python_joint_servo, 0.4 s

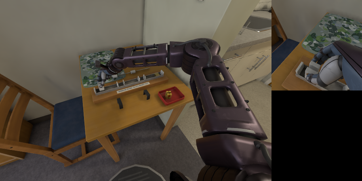R joints 102 26 -108 92 86 -39 71, 554 52 838, -21 47 -86, 97 20 -13, 22, tips 13 20 104, 20 55 105, 5 54 106, -9 35 47, -18 35 43. Torso joints 488. Base. Head -15 47. Camera 128 -22 1208, 66 -17 -73, -26 -97 0
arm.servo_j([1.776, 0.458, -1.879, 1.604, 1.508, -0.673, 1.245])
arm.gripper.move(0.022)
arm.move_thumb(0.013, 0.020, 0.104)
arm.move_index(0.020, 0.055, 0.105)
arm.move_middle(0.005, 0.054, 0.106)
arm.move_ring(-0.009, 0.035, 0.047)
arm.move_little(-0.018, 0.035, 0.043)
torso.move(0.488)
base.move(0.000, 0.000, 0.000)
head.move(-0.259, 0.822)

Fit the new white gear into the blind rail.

arm.servo_j([1.774, 0.459, -1.884, 1.609, 1.487, -0.666, 1.255])
arm.gripper.move(0.007)
arm.move_thumb(0.015, 0.039, 0.099)
arm.move_index(0.019, 0.045, 0.103)
arm.move_middle(0.005, 0.044, 0.102)
arm.move_ring(-0.008, 0.035, 0.047)
arm.move_little(-0.018, 0.035, 0.042)
